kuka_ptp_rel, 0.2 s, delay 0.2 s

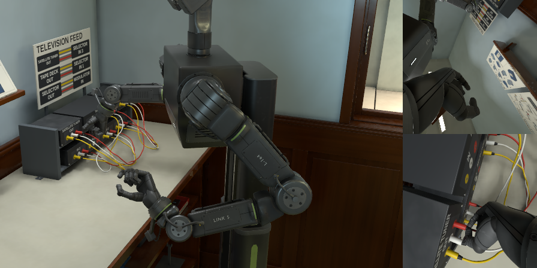R joints -35 50 35 94 68 -58 123, 371 -569 142, 82 34 -46, -27 -47 -84, 0, tips 14 31 90, 16 45 92, 5 37 54, -8 34 48, -18 33 44. L joints -49 10 1 126 -24 58 -43, 284 157 292, 91 3 41, 17 88 -43, 11, tips 14 -23 91, 14 -56 92, 6 -37 63, -8 -34 56, -18 -33 50. Torso joints 842. Base. Camera 345 1395 892, -20 -91 -36, -98 21 3

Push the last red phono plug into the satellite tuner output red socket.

R: PTP_REL {A1 -1.27, A2 -0.93, A3 0.95, A4 1.51, A5 -0.49, A6 -0.06, A7 0.32}
R: SET_thumb({thumb_x -0.2, thumb_y -1.8, thumb_z 1.1})
R: SET_index({index_x 0.0, index_y 2.1, index_z 2.1})
L: PTP_REL {A1 -0.15, A2 0.01, A3 0.10, A4 0.02, A5 0.10, A6 0.19, A7 -0.03}
